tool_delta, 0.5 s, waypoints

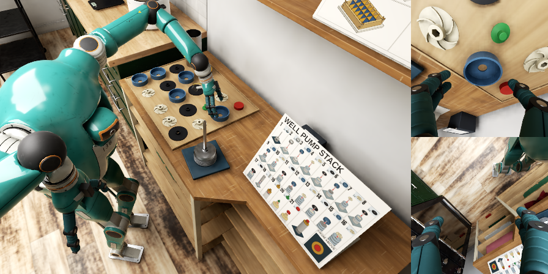R -276 595 283, 0 100 -1, 10 1 99, 126, tips 0 -75 146, 12 74 147, -12 74 147. L 51 857 942, 33 94 -10, 29 0 96, 103, tips 0 61 145, 12 -59 147, -12 -59 147. Base. Camera 1730, 0 75 66, 100 1 0

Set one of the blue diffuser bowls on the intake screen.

L505509546500500500501t500500500i500500500m500500500 B500500500
